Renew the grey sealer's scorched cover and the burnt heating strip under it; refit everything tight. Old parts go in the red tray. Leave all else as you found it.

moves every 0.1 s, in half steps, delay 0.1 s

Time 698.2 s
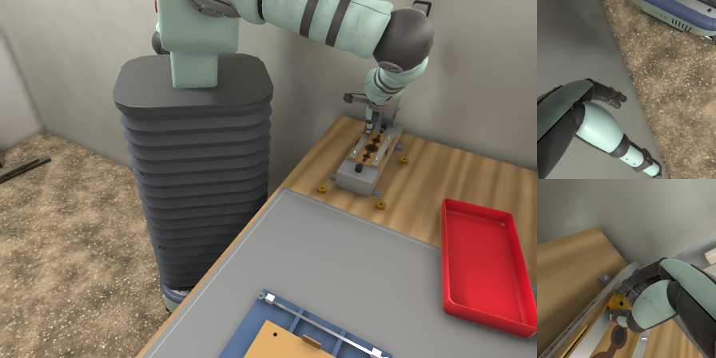C539 R576630470499600500534500594017t513525604i520555605m506554605e552543391 L419715564428567518431429487081t513510603i518411604m503411605e421599540

R499496503501460497500t502506499e533376670
R505492496499462496500t504511497i500499499m500494498
R504492499497462499500t502516496i499495499m500491497e499470580
R498494501498462501500t500521493i498491497m500490496e500500538
R497496499499460503500t499524491i498489497m500489495e499506523
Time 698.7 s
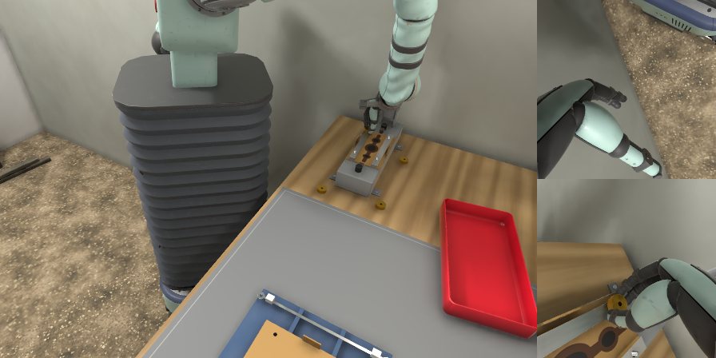C539 R577630470501600501494499600017t515524605i520554605m505553605e559521423 L419715565428567518431429488081t513510603i518411604m503411605e420599540

R498496501500440500500t499522492i499491497m500490496e499516523
R496496501500412500500t498517494i499492497m499492496e499532528
R494496502500396500500e498548526
R496496501497394499500t498515495i499494498m499492497e496556527
R497496499497406499500m500493497e494556525
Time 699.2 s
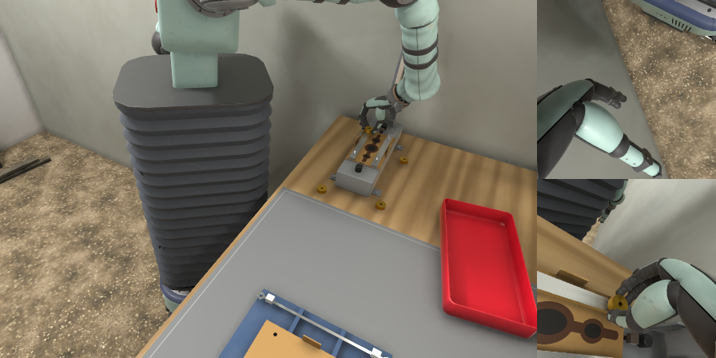C539 R576630470500600501424499566017t514524604i520554605m504553605e558531429 L420715564428567518431429487081t513510603i518411604m503411605e420599540

R497496499500424500500t499518494i499493498m500492497e493548523
R497496499500452500500i499492498
Rt499514495i499494498m501492497
Rt499512496m501493497
hold
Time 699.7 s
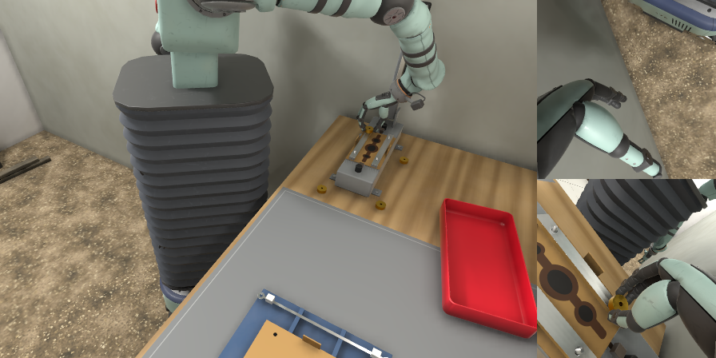C539 R576630470500600500405500533017t513524604i520554605m505554605e557538433 L419715564428567518431429488081t513510603i518411604m503411605e420599539

Rt499512497i499495499
R499496498500506500500t500506499i500498500m500497499e502504487
R499496498500514500500t501500500i500501500m499500500e503502478
R497498499500530500500t500499500i500501500m500501500
R499498498500550500500t500498500i500502500m500502500
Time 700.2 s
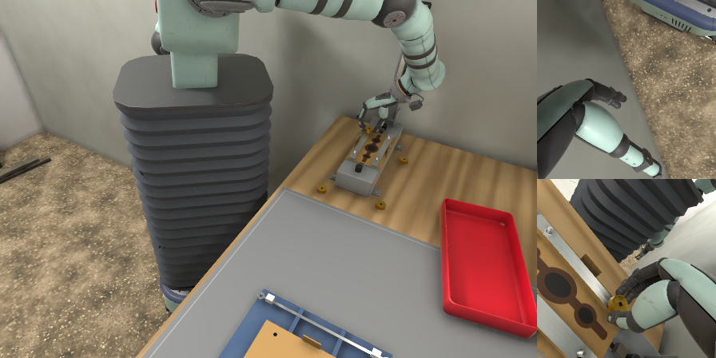C539 R576630470499600500408500540020t513523605i520555605m505555606e557538431 L419715564428567518431429488081t513510603i518411604m503411605e420599540

R499498498499574498500t500498500i500502500m500502500
R497498499499596498500t501497500i500503500m500503500
R497496499502606499500
R497496499502608499500i500501500m500503500
R497496499502608499500t500499500
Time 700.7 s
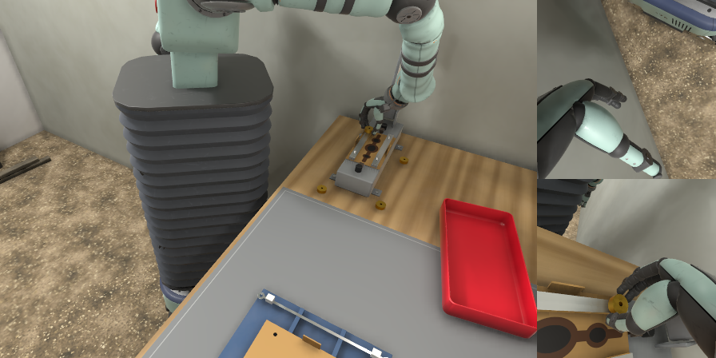C539 R577630470500600500466500594026t513519605i520559605m505558606e559531414 L419715564428567518431429487081t513510603i518411604m503411605e420599540

R497496499502608499500
R497496499500608500500i500501501
R497498499500608500500
R499498498500608500500
R499498496500608500500e496550499
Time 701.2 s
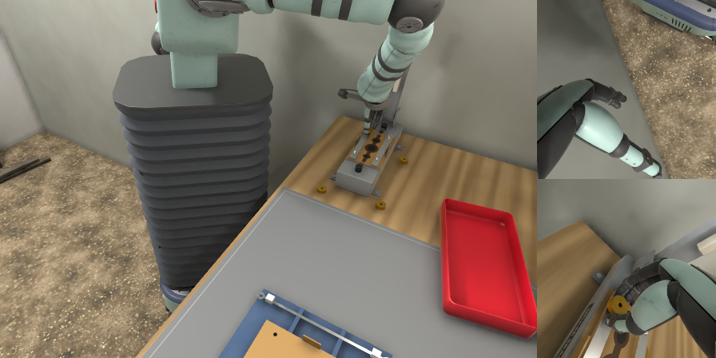C539 R576630470499600500563500578028t513519605i520560606m505560606e557531402 L419715564428567518431429487081t513510603i518411604m503411605e420599540

R497498499499608498500
R496498501499608498500e502548544
R496500501497608499500
R499498503497606499500e502536569
R496498501499586498500
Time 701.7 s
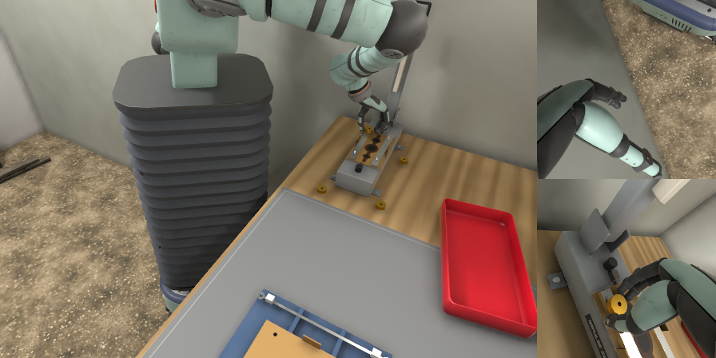C539 R576630470499600500599501487028t513519605i520560606m505560606e557544409 L419715564428567518431429487081t513510603i518411604m503411605e421599540

R496498501499558498500
R496498506500542500500e492530521
R499498503500532500500e475578487
R501498496498518501500e476570478
hold
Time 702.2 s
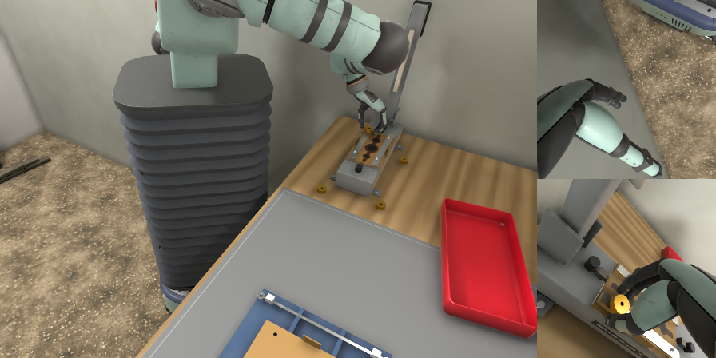C539 R576630470499600500582501442028t513519605i520560606m505560606e554555416 L419715564428567518431429488081t513510603i518411604m503411605e420599540

hold
hold
hold
R497498499500498500500t500502500i500496500m500497500
R499498498502494499500t500506500i500493500m500494500
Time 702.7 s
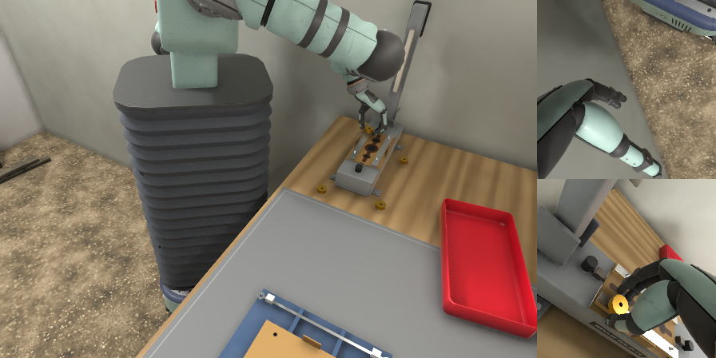C539 R576630470500600500582500442028t513519605i520560606m505560606e553558415 L419715564428567518431429487081t513510603i518411604m503411605e420599540

R499498498502492499500
R497496499500490500500t500501500i500497499m500499499
R499496498500484500500t500509498i499494498m500496498
R499498498500474500500t501519494i498489496m500492496
R499498498500458500500t502528489i498485495m500488495
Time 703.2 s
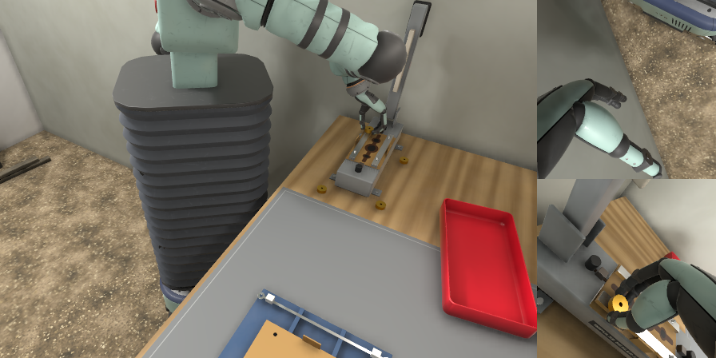C539 R576630470500600500588500452019t513523605i520554605m505554605e553558413 L419715564428567518431429487081t513510603i518411604m503411605e420599540

R499496498500442500500t502527488
R499496498502422499500t502527489i497485495m499488495e501472445
R499496498502404499500t502525490i497486495
R499496498500396500500t502523491i497487495m499490496e499450441
R499496498500394500500t501519493i498489496m500492497
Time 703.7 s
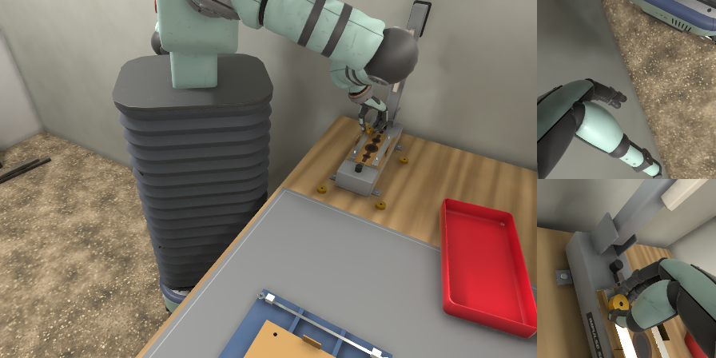C539 R576630470500600500598500520016t514525604i520554605m504553604e553553401 L419715564428567518431429487081t513510603i518411604m503411605e420599540

R499496498501394502500t500515495i498491497m501494498e506436473
R500496500503394501500t499513497i499492498m501495499
R498496501503394501500t499511497
R498496501502394499500t499510497i499493498m500496498
R500496500500396500500t500509497m500496498e523428608
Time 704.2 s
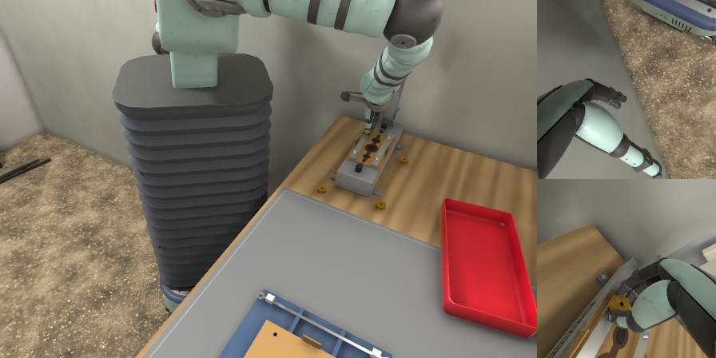C539 R576630470500600500536500593017t513524604i520554606m505554605e556535398 L419715564428567518431429487081t513510603i518411604m503411605e421599540

R500494500500396500500t500507498i499495499m500497499
R500494500498394501500t500512497i499493498m500496499e507504578
R498496501499394503500t501518494i498489497m500492497e500532551
R498496501498396501500t501521493i498488496m500491496e499552540
R500496500500398500500e494556544
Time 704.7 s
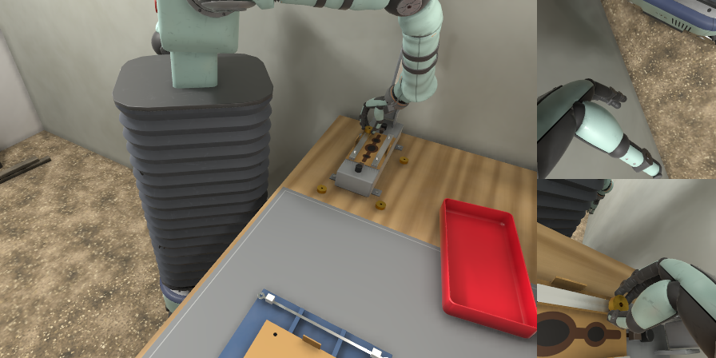C539 R576630470500600501441499581017t513524604i520553606m505553605e559530419 L419715564428567518431429488081t513510603i518411604m503411605e420599540

R499496498498414501500t500519494i498489497m500492497
R498496501498434501500t500517495i498490497m500492497e489532544
R498496501500464500500t500515495m500493497
Rt500512497i499492498m500494498
Rt500509498i499493498m500496499
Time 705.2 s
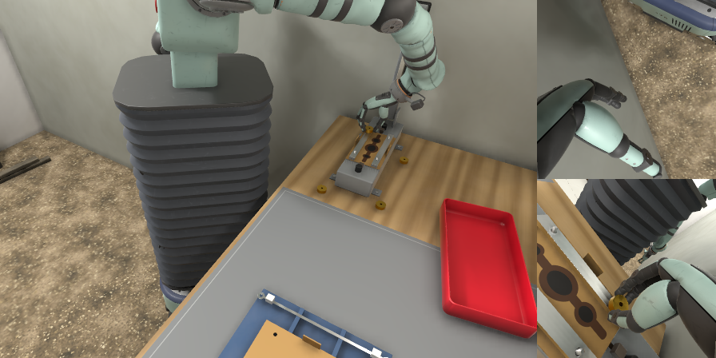C539 R576630470499600500406499533017t513524604i520554606m505554605e557540430 L419715564428567518431429488081t513510603i518411604m503411605e420599540

R497496499500500500500t500507498i499494498
Rt500505499i499496499m500497499
R500498500500508500500t500502500i500499500m500499500
R499498498500518500500t500501500i500501500m500501500
R499498498499536498500t500499500i500501500m500501500
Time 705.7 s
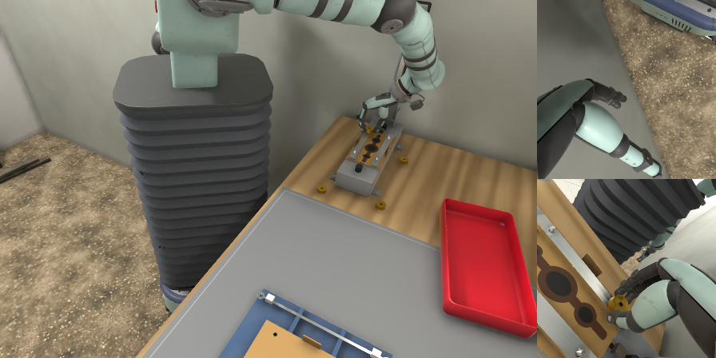C539 R576630470499600500407499537019t513523605i521554606m505555606e557540429 L419715564428567518431429488081t513510603i518411604m503411605e420599540

R499498498499558498500t500499500i500502500m500502500
R499498498502580499500t500498500i500502500m500502500
R497496499502598499500t500496499i499506499m500504499
R497496499500606500500t500497499i499505499
R497496499502608499500i499503500m500502500
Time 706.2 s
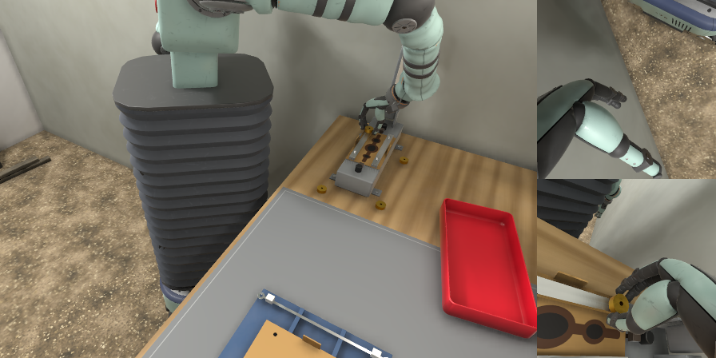C539 R576630470500600499452501588026t512520604i520559606m505558605e559535414 L419715564428567518431429487081t513510603i518411604m503411605e420599540

R497496499502608499500
R497496499500608500500i500499500
R497496499500608500500t500500501
R497498499502608499500
R499498498500606500500
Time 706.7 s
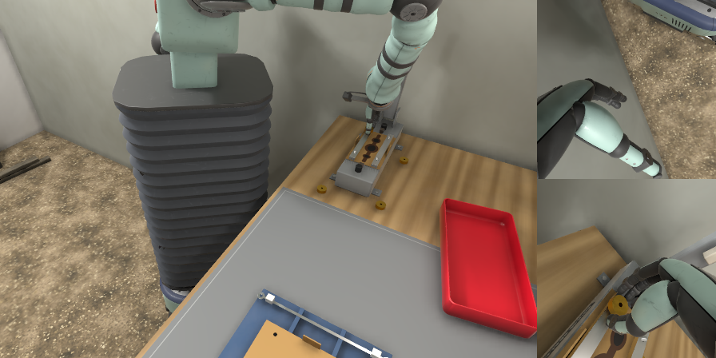C539 R576630470500600500550500587029t512518604i520560605m505560605e558528406 L419715564428567518431429487081t513510603i518411604m503411605e420599540

R499498498498606501500
R497498499497606499500e503536535
R496498499499606498500
R498498501499606498500e501534561
R498500501497602499500
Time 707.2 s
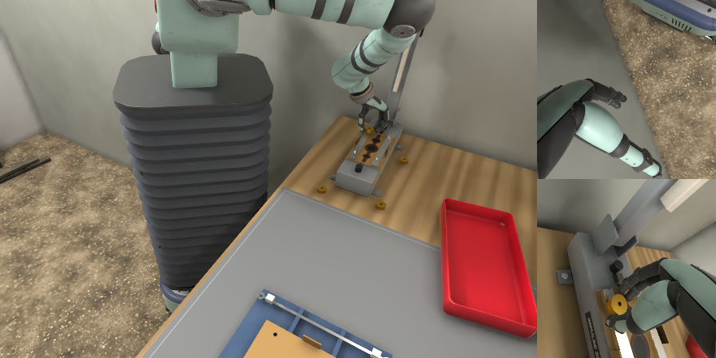C539 R576630470499600501600501504028t512518605i520560605m505560605e558536411 L419715564428567518431429487081t513510603i518411604m503411605e421599540

R497498503497578499500
R496498501500550500500
R496498506500536500500e494540506
R498498501500528500500e483584468
R502498493500516500500e485566467
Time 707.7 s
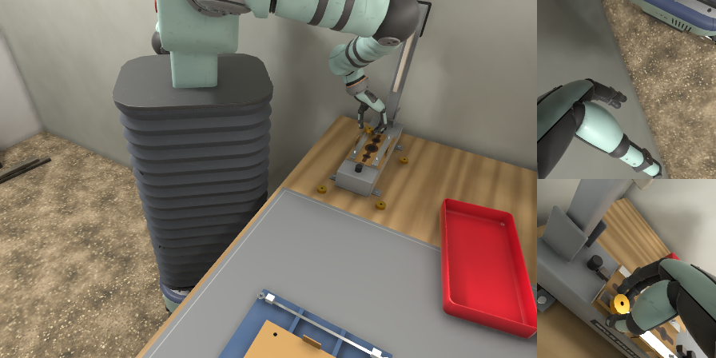C539 R576630471500600500586500448028t512518605i520560605m505560605e558543422 L419715564428567518431429488081t513510603i518411604m503411605e421599540

hold
hold
hold
hold
R498496501500498500500t500504500i500497500m500497500
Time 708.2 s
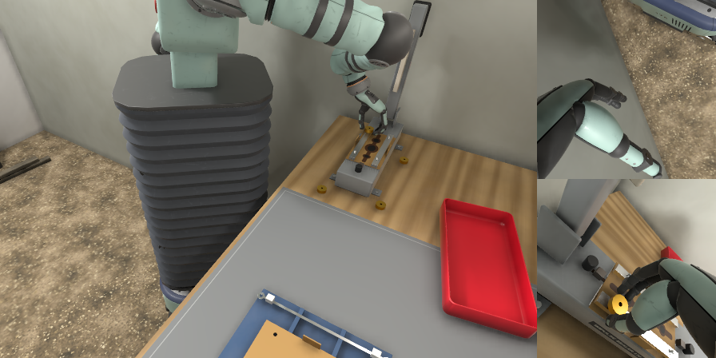C539 R576630470500600500583500445028t512518605i520560605m505560605e556551417 L419715564428567518431429487081t513510603i518411604m503411605e420599540

R499498498500496500500t500506500i500495500m500495500
R499498498500492500500t500506500i500495500m500495500
R497496499500490500500t501507498i500497499m500497499
R499496498500484500500t502520493i499492497m500493496
R499498498500474500500t503529487i498487495m499488494
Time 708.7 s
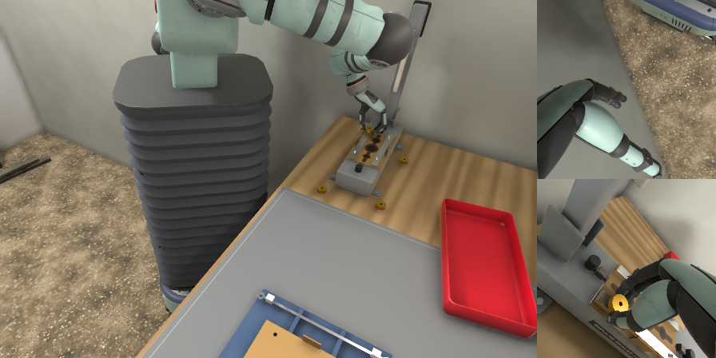C539 R576630470499600500587500450020t513523605i520556605m505555605e556551416 L419715564428567518431429487081t513510603i518411604m503411605e420599540

R499496498502458499500t503530486i498485495m499487494
R501496497502442499500t504535482i497482493m499485493
R501496497500420500500t504534482m500484493e499476446
R501496497500404500500t504533483m501486493
R501496497502396499500t502530485i499484494m501488494e498456444
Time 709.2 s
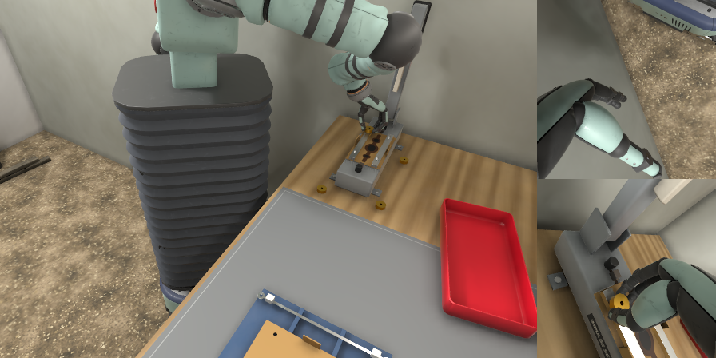C539 R576630470499600500600501503015t514526604i519555605m504553604e555549407 L419715564428567518431429487081t513510603i518411604m503411605e421599540

R502496499502394499500t500526489i499487496m501490496
R500496500500394500500t499523491i499489497m500492497e503446476
R501496502500394500500t499519493i498492498m500494498
R501496502503394501500t499515495i499493498m500495498
R501496502503396501500t499513495i499494498m500496498
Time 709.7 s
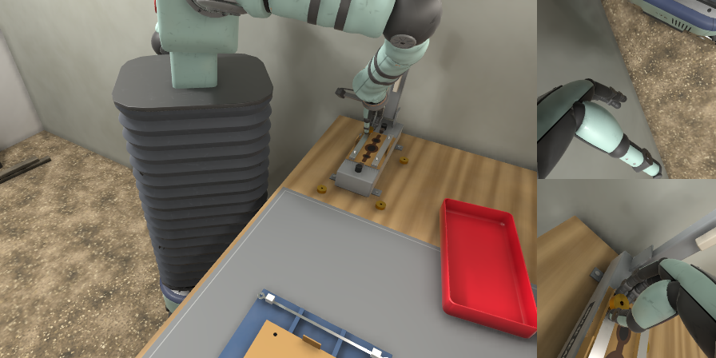C539 R576630470500600500544500590017t513525604i520555605m505554605e557532400 L419715564428567518431429487081t513510603i518411604m503411605e421599540

R501496502500396500500t499512496
R501496502500394500500t500516495i498493498m500494498e509482573
R500494500500394500500t501524490i498489496m500490496
R498494501498394501500t503532485i498485494m500487494e503528558
R499496503498396501500e497542556
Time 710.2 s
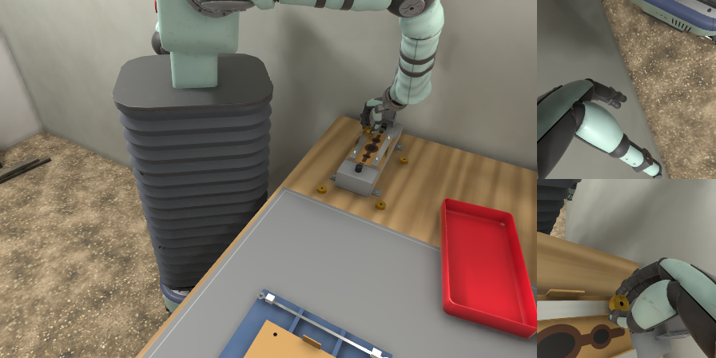C539 R576630470500600501458499591016t512525604i520554605m505554604e559529415 L419715564428567518431429487081t513510603i518411604m503411605e421599540

R498496501498400501500t503533484i497483494m500485493e494546557
R498496501500414500500t503531485i497484494m500486494
R498496501500432500500t503529487i497486495m500487494
R496496499499462498500t502526489i498487495m499489495
R497496499t502523491i498489496m499490496
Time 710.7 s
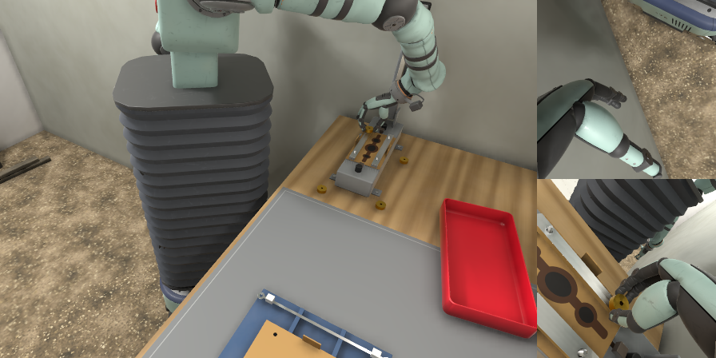C539 R577630470500600501406499535016t512525604i521554605m506554604e558539429 L419715564428567518431429488081t513510603i518411604m503411605e420599540

R497496499500498500500t501520493i498490497m499492497
Rt501518494i498491498
Rt501517495i498492498m500493498
Rt501517495
Rt501516495
R497496499t501515496i498493498m500494498
Rt501514496
Ri499494498m500495498
Rt501514496
Rt501509498i499496499m501497499
hold
R497496499500504500500t500505499i499498500m500498500
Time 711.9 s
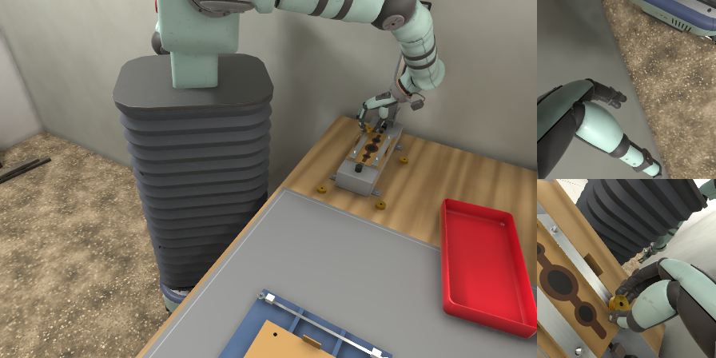C539 R576630470500600500406500533018t512524605i520555605m505554605e557539431 L419715564428567518431429487081t513510603i518411604m503411605e420599540

R497496499500510500500t500501500i500499500m499500500
R497496499500526500500t500499500i500501500m499501500
R497498499500548500500i500501500m500502500
R497498499500570500500t500499500i500502500m500502500
R497498499500590500500t500498500i500503500m500503500
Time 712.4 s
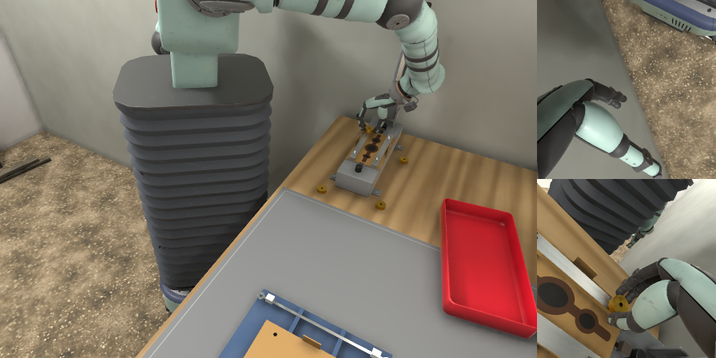C539 R576630470500600500418500557022t512521605i520556605m505556605e558537425 L419715564428567518431429488081t513510603i518411604m503411605e420599540

R499496496500602500500t500497500
R499496498502608499500
R498496501502608499500
R497496499500608500500t501500500m501501500
R499496498500606500500i500501500
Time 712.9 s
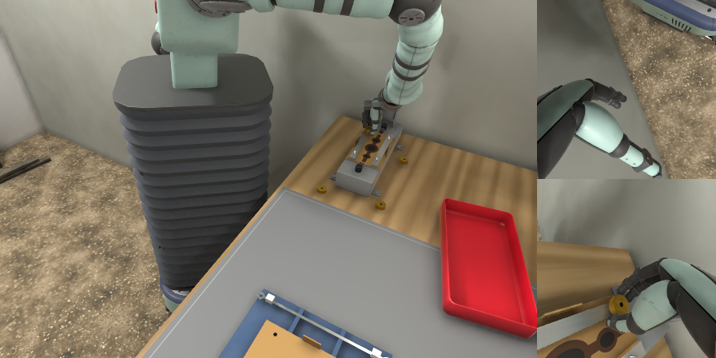C539 R576630470500600500502500600027t511519605i520559605m504559605e558530407 L419715564428567518431429487081t513510603i518411604m503411605e420599540

R499498498500606500500
R499498498499608498500
R497498499499606498500e499536504
R497498499499606498500
R498498501499606498500e503542541
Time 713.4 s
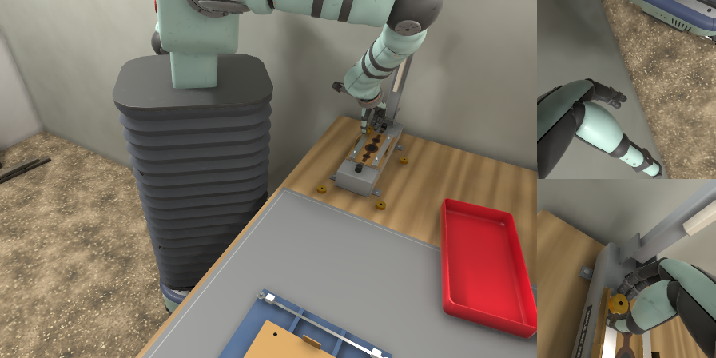C539 R576630470499600500586500551028t512519605i520560605m505559605e557532404 L419715564428567518431429487081t513510603i518411604m503411605e420599540

R498498501497608499500
R499498503497606499500e501532567
R499498503499590498500
R499496503499564498500
R497498503500546500500e496524527
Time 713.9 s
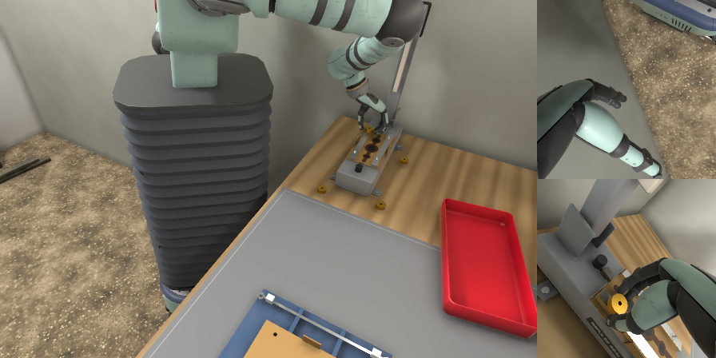C539 R576630470500600500593500463028t512519605i520560605m505559605e558542417 L419715564428567518431429488081t513510603i518411604m503411605e421599540

R498498501500534500500e482574483
R501498497500518500500e480574471
R502498493499506498500
hold
hold
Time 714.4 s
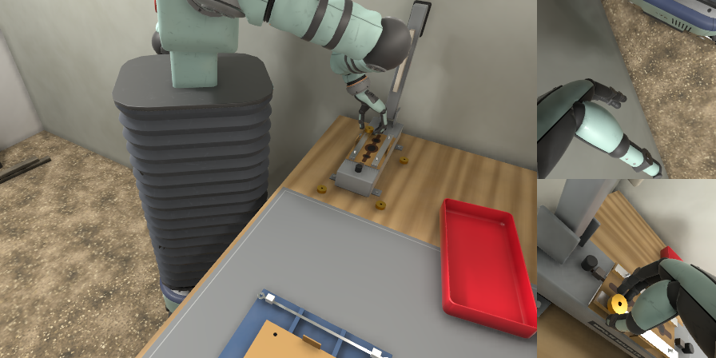C539 R576630470500600500583500444028t512519605i520560605m505560605e555553416 L419715564428567518431429487081t513510603i518411604m503411605e421599540

hold
R500498500500498500500t500503500i500498500m500498500
R499498498500496500500t500506500i500495500m500494500
R499496498500494500500i500495500
R499496498500490500500t501507498i500497499m500497499
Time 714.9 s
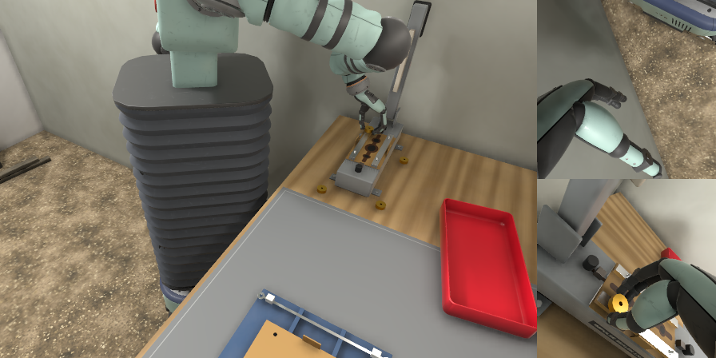C539 R576630470500600500584500446022t512522605i520557606m505556606e555553416 L419715564428567518431429487081t513510603i518411604m503411605e421599540

R497496499500482500500t502519494i499493498m500494497
R497498499500474500500t503525490i499490496m499491495
R499496498500458500500t503526490i498488496m499489495
R502496499502442499500t503528487i498485495m499488494
R502496499502422499500t504530485i497483494m500487494
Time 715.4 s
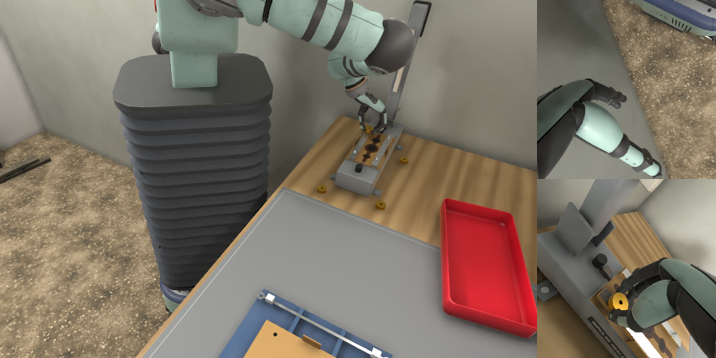C539 R576630470500600500596500471016t513525604i520556605m504553604e555552412 L419715564428567518431429487081t513510603i518411604m503411605e421599540

R502496499500404500500t504529486i498484494m500489495e501462439
R503496501500396500500t504527488i498485495m500490496
R501496502501394502500t503525489i498486495m500491496e500446456
R499496503503394501500t503523490i498487496m501493497
R499496503503394501500t503520492i498490497m501494498e509436503
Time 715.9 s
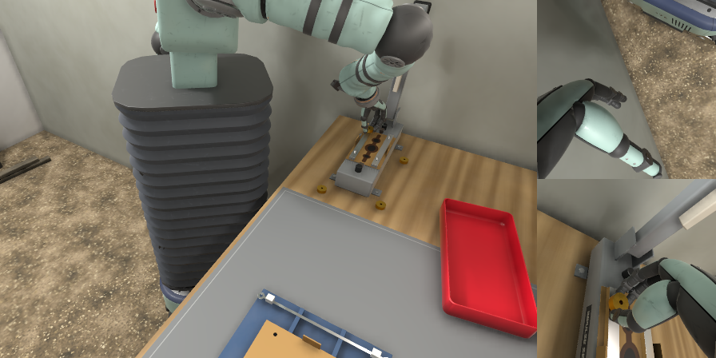C539 R576630470500600499581500558015t512526604i520556605m504553604e555543397 L419715564428567518431429487081t513510603i518411604m503411605e421599540

R499496503500396500500t503519493m501494498
R497494503500396500500t503518494m500494498
R497494503501396502500
R497496503501396502500e510478581
R496494501500396500500
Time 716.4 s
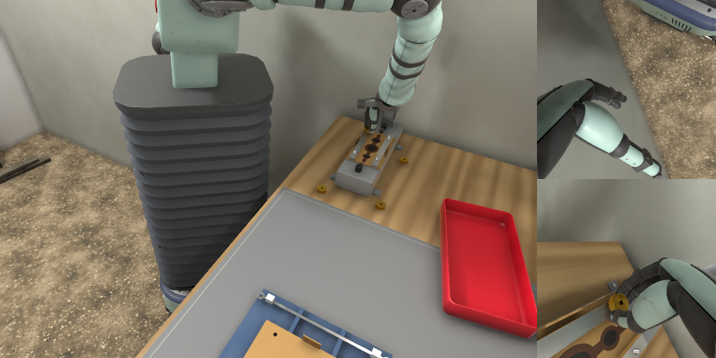C539 R577630470501600501496499600017t511525604i520555605m505554604e558527408 L419715564428567518431429487081t513510603i518411604m503411605e421599540

R494494502498396501500t504521492m500493497e503532552
R494496502498396501500t504522492i499489497e499552542
R496496499498400501500t504524491i499487496m500491497
R495496497498414501500e491538556
R493496498500434500500t504522492
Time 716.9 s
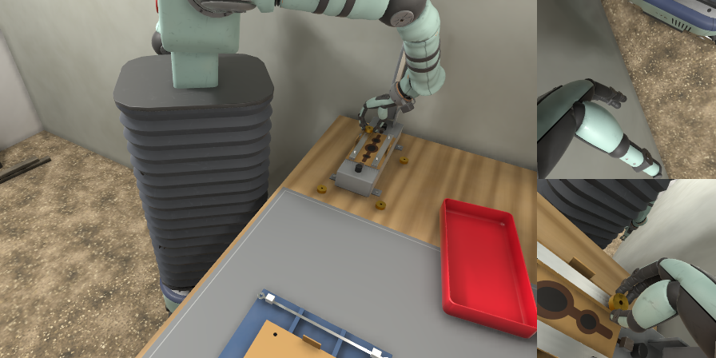C539 R577630470500600500415500553016t511526604i521555605m505554605e559535424 L419715564428567518431429487081t513510603i518411604m503411605e420599540

R495496497500464500500t505520493i498488497m500491497
R495496497t505518494i498490497m500493497
Rt504515495i498492497m500495498
Rt504513497i498493498m501497499
Rt503509498i499496499m501498499
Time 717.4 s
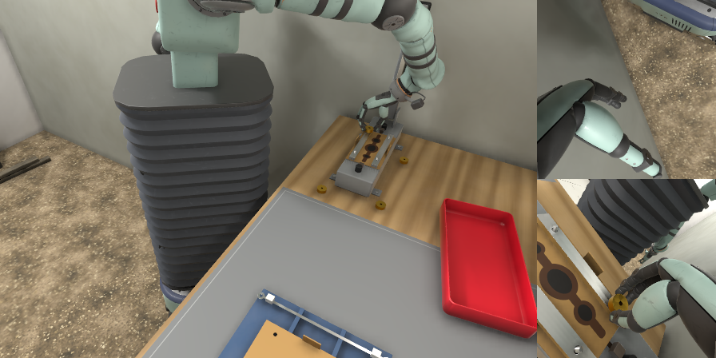C539 R577630470500600500405500532017t511525604i520555605m505554605e557539430 L419715564428567518431429488081t513510603i518411604m503411605e420599540

R495496497501508502500t501503500i500498500m500499500
R497498497501520502500t500500499i501500500m499500500
R497498497500540500500t500499500i500501500m499501500
R497498497500560500500i500502500m500502500
R497498499502582499500t501498500i500503500m500502500
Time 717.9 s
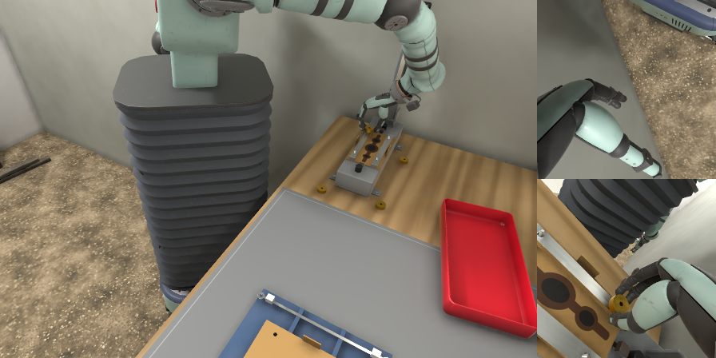C539 R576630470500600499414500551021t510522605i521556605m504556605e558538427 L419715564428567518431429488081t513510603i518411604m503411605e420599540

R497498499502600499500t501497500i500504500m500504500
R498496501503610501500i500502500
R496496501503612501500m500502499
R496494501501610502500t500498500
R498494501500610500500t501499500m501500500
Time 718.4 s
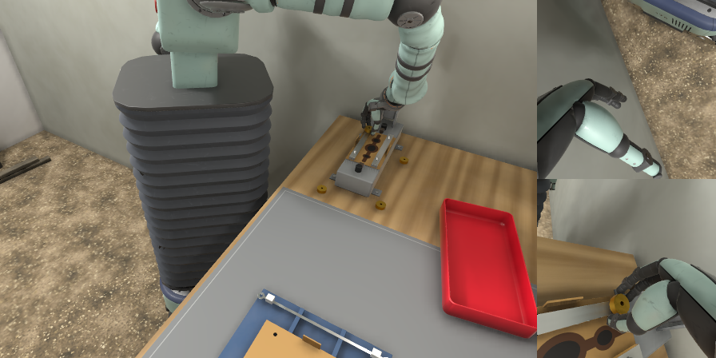C539 R576630470500600500490500600027t511520605i521559605m504560605e558531408 L419715564428567518431429487081t513510603i518411604m503411605e420599540

R498496501502610499500
R497498499502610499500
R497498497500610500500i499500500
R497498499500608500500e501534516
R497498499500608500500
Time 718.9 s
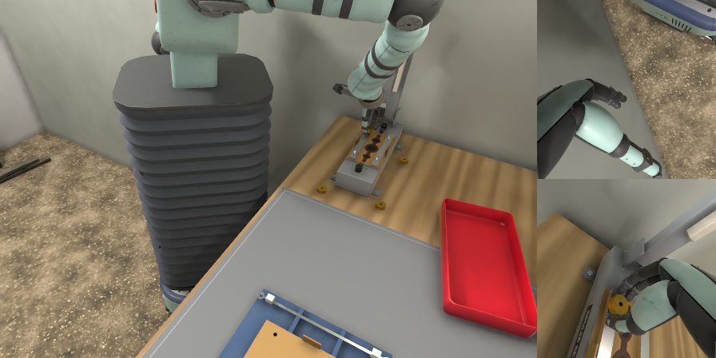C539 R576630470499600500580500560028t512519605i520559605m505560605e558531404 L419715564428567518431429487081t513510603i518411604m503411605e421599540

R498496501500608500500e504538549
R496498499498608501500
R496498501497604499500e500528570
R496496501497578499500
R498496501499548498500
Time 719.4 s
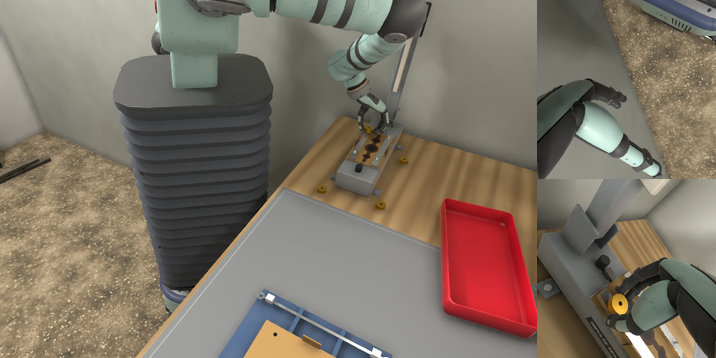C539 R576630470500600500593500463028t512519605i520559605m505560605e558540420 L419715564428567518431429488081t513510603i518411604m503411605e421599540

R496498501500534500500e496524514
R495498504500530500500e479592467
R499496496500520500500e474600454
hold
R501498496
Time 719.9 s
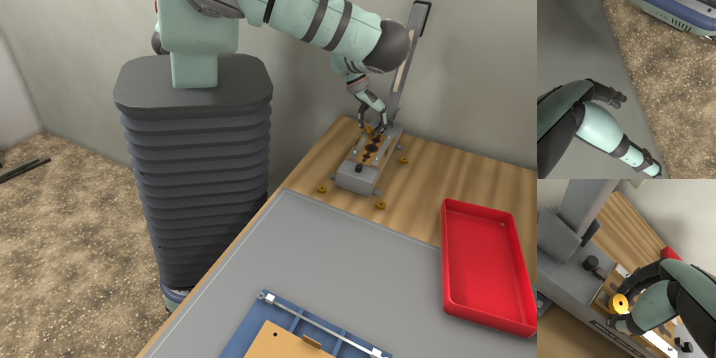C539 R576630470499600500583501444028t512519605i520559605m505560605e555554416 L419715564428567518431429487081t513510603i518411604m503411605e420599540

hold
R498498501
hold
hold
R500498500
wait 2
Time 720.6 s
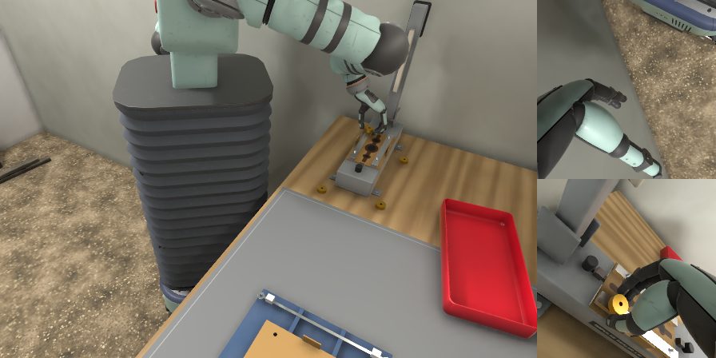C539 R576630470500600500583500444028t512519605i520559605m505560605e554555416 L419715564428567518431429487081t513510603i518411604m503411605e420599540

R497498499
hold
Rt501506500i500495500m500495500
R499496498500498500500
R499496498500494500500i500495500m500495500
R500498500500492500500t501510497i500495498m500496498
R499498498500488500500t503525490i498488496m500490495
